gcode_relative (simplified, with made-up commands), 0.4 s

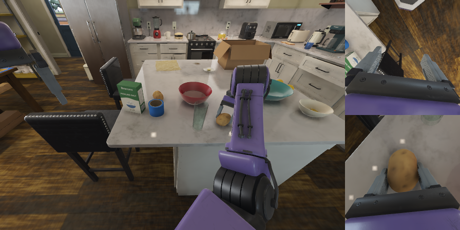R 262 -644 23, -6 58 -81, 100 10 0, 65. L 424 -12 358, 0 0 -100, 0 100 0, 94. Camera 109 -62 495, 53 -56 -64, -73 -69 0

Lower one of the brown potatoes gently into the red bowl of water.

T1 G91 G1 X3.8 Y-0.8 Z26.1 A-0.7 B-2.5 C2.9 S60.4
